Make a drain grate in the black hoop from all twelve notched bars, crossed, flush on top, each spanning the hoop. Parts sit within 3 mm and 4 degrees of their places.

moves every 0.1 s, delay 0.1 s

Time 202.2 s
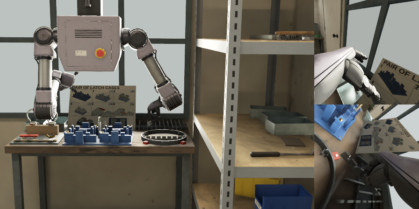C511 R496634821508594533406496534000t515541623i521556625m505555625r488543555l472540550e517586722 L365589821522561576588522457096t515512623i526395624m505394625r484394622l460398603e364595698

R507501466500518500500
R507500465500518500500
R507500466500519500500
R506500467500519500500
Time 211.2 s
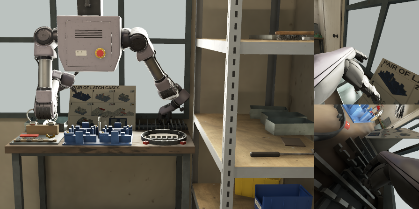C511 R511645844494594534400496493010t515534624i522559625m505559625r489540566l473538559e513579760 L365589822522561576588522457096t515512623i526395624m505394625r484394622l460398603e364595698

Rt500505500m500496500
Rt500505500i500495500m500496500
Rt500505500i500495500m500496501
Rt501509497i500496499m500498499
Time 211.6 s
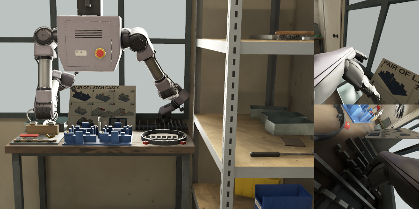C511 R511645844494594534400496493004t515537625i521556625m505555625r489540566l473538559e513579760 L365589821522561576588522457096t515512623i526395624m505394625r484394622l460398603e364595697

Rt503526488i499488494m500490494r500500497l500500498
Rt506539477i498481490m500483489
Rt506541475i498479489m500481488r500500497l500500497
Ri498477488m500480487r500500497
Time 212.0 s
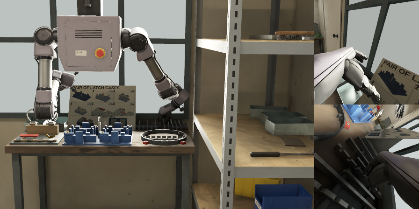C511 R511645844494594534400496493000t515540624i521555625m505554625r489540564l473538558e513579760 L365589822522561576588522457096t515512623i526395624m505394625r484394622l460398603e364595698

Rl500500498
Rt507540475r500500497l500500498
R500501499r500501497l500500498
R500500495
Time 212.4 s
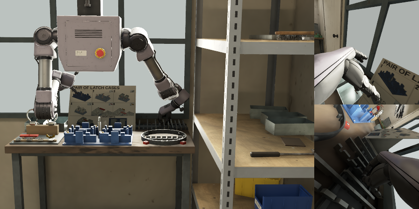C511 R511645844493594534400496493000t514540624i521555625m505554624r489540560l473538555e513579760 L365589822522561576588522457096t515512623i526395624m505394625r484394622l460398603e364595698

R500498490r500501497l500501498
R501492489t507537478i498479490m500481489l500501498
R500484493500501500500t505531484i499482492m500484491r500501498l500501498
R498475497500502500500r500501499
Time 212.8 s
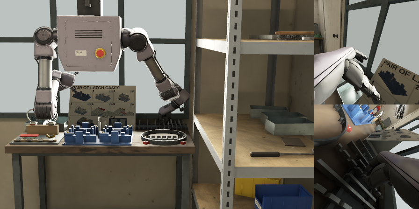C511 R511644841494594534400496493000t515540624i521555625m505554625r488542557l473539553e515580755 L365589821522561576588522457096t515512623i526395624m505394625r484394622l460398603e364595698

R495472496500505500500t505530485r500501499l500501499
R488480492500510500500t505533483i498480491m500483490
R482490488500515500500t506536479i498478489m500481488l500501499
R478497486500517500500t507540475i498476488m500479487
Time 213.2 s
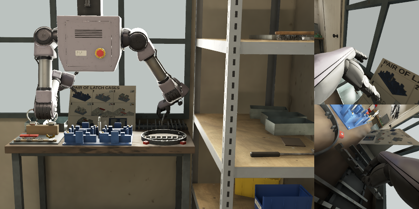C511 R509634839497594534400497501000t515540624i521555625m505554625r488543555l472540551e519581747 L365589822522561576588522457096t515512623i526395624m505394625r484394622l460398603e364595698

R477499486500518501500
R478500486500518501500
R478500485500518500500
R480499484501518500500
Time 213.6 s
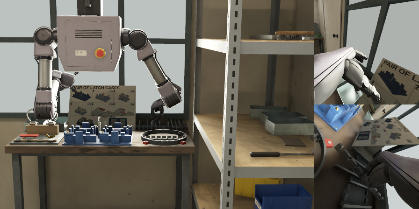C511 R500634833506594533404496527000t515540624i521555625m505554625r488543555l472540550e516586733 L365589821522561576588522457096t515512623i526395624m505394625r484394622l460398603e364595698

R484499483501519500500
R490500480500519500500
R495500478500518500500
R501500474500518500500
